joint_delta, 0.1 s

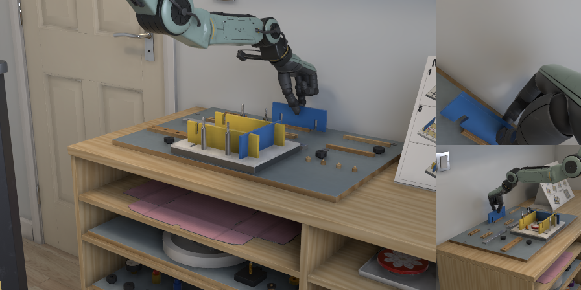R joints -5 37 46 -11 -41 3, 830 44 80, 10 -16 -98, 99 9 9, 0, tips 20 45 148, 22 66 150, 8 53 84, -13 49 75. Torso joints 764. Base. Camera -442 -1012 495, 64 70 -31, 74 -68 0

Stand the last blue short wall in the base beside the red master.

R505473580538452445501t501511497i502489496m500500496r500500497 B500500500
